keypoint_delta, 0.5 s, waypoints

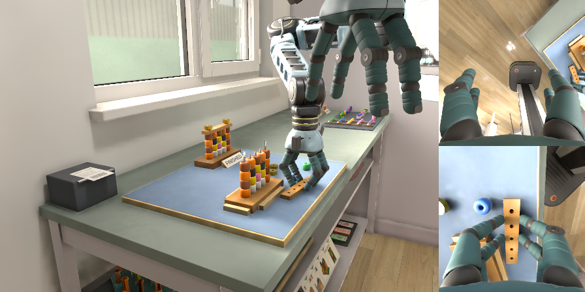R 195 304 768, 0 100 0, 77 0 -64, 20, tips 19 -18 131, 19 18 131, -19 18 130, -19 -18 131. L 153 49 387, 0 100 0, -23 0 97, 112, tips 19 66 131, 19 -66 131, -19 -66 131, -19 66 131. Base. Camera 337, -1 26 97, 100 4 0

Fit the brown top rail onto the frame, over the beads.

R448383489511500489490500511t500504499i500492498m500494498r500507498 L500500500500499500500499500
